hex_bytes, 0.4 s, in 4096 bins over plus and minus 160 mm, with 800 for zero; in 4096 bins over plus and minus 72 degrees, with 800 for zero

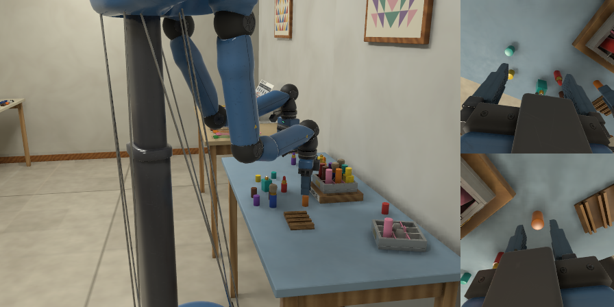R 271 560 1480, 0 100 0, -28 0 -96, 42. L 235 464 1732, 0 100 0, 46 0 -89, 94. Base. Camera 625, 0 27 96, 100 1 0

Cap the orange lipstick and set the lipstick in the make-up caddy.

8028099328008008008D3800800800800800800000800800800
